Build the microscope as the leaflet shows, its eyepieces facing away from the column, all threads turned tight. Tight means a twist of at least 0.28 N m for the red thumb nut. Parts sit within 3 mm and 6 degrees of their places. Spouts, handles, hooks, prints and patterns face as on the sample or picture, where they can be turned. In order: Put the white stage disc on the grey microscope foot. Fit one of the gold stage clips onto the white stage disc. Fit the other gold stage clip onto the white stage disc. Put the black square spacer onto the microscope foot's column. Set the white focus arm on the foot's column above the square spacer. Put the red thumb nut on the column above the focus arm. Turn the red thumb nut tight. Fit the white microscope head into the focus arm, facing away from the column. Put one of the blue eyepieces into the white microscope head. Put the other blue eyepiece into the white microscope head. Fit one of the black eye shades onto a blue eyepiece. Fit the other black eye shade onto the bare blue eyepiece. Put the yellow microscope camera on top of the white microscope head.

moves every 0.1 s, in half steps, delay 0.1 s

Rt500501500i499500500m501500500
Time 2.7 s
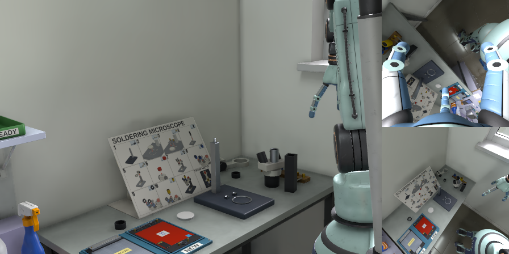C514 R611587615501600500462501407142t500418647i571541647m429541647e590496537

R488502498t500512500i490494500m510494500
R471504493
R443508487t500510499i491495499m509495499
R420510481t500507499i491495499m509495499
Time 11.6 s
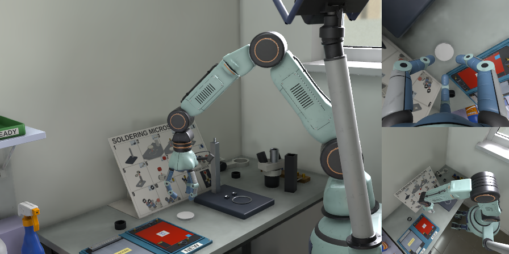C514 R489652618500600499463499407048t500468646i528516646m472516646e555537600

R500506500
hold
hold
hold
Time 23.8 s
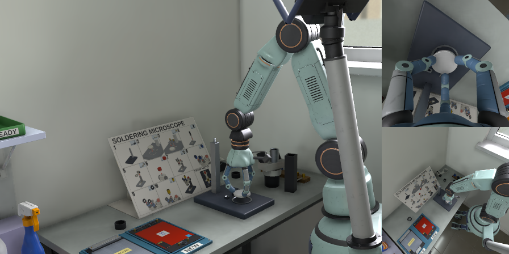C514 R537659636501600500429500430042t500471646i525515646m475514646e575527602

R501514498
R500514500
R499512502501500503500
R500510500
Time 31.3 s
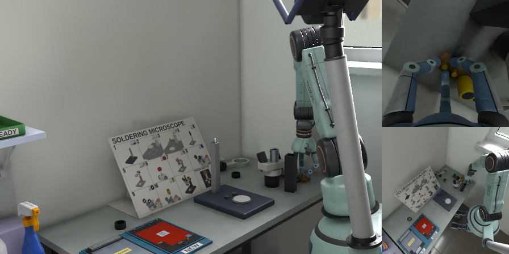C514 R603665691500600500415500553023t500481646i517509646m483510647e592537636

Rt500505500m504497500
Rt500505500i496498500m505497500
Rt500505500i496498500m505497500
Rt500503500i496498500m505497500
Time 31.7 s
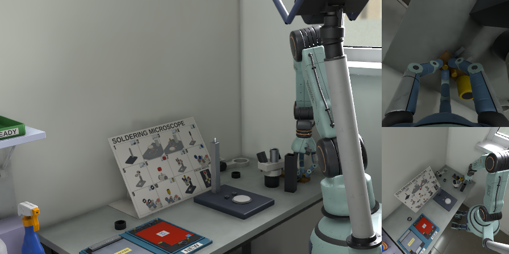C514 R603664691500600500415500553013t500487647i513507646m487507647e592537636

Rt500499500i498499500m500500499
Rt500506497i493496496m508495495
Rt500513493i487492491m515491490
Rt500515492i485491490m518490489
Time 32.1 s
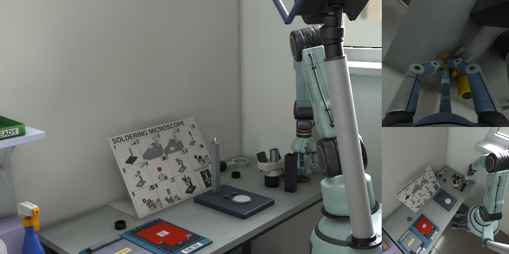C514 R603664691500600500415500553009t500488647i510506646m489506647e592537636

Rt500511495i488493493m514492492
hold
hold
R498486499t500511494
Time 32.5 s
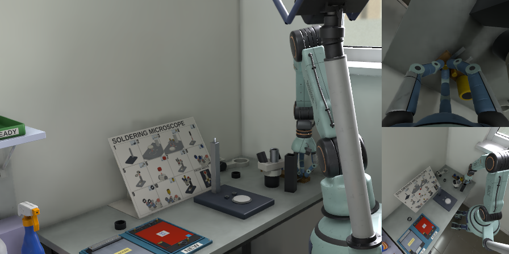C514 R603665691500600500415500553007t500489647i510506646m490506646e592537636

R496468499
R493448495
R488432491
R483414487
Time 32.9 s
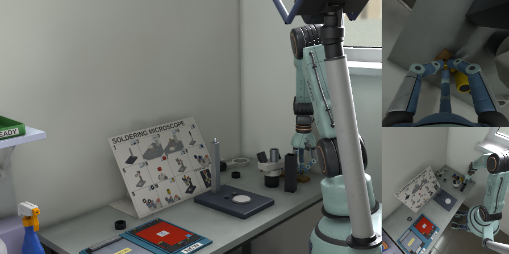C514 R602656690500600500415500553007t500489646i510506646m490506647e591532628

R480400484
R471400481t500512494i486492492m515490491
R460408476498498499500t500513493i485491490m517489489
R449428470498480499500t500515492i483490489m519488488
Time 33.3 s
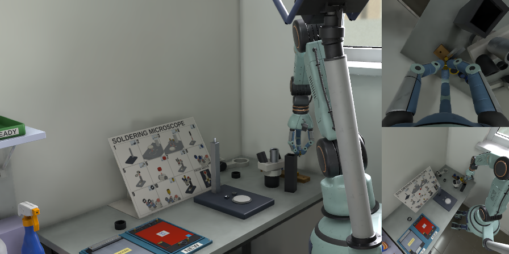C514 R598638687500600501415500553007t500489646i510506646m490506647e590527616

R441446463499462502500
R433466458499452502500
R425478455500448500500
R419488455498448499500t500513493i485491490m517489489
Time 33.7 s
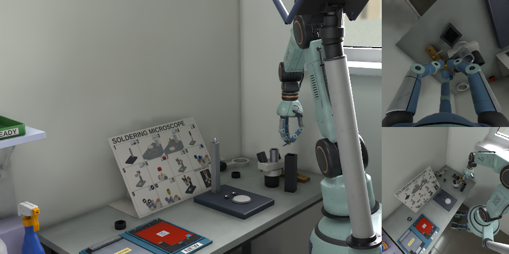C514 R583625678500600501404500526007t500489646i510506646m490506647e588523600

R419498455497448501500t500515492i483490489m518488488
R421510454499448502500
R423518454499448502500
R427526456499448502500
